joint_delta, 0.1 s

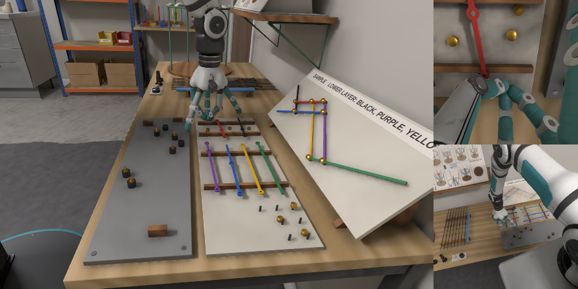R joints -8 63 86 0 31 -106, 628 84 16, 0 0 -100, -42 91 0, 0, tips 0 -7 145, 100 -32 139, 5 6 145, -5 7 145, -100 -32 140. Torso joints 734. Camera 425 -589 320, 29 82 -49, 95 -31 4

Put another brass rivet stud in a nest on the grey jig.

R500498501500501500500t500505497i494502504m496495496r504495497l503500501
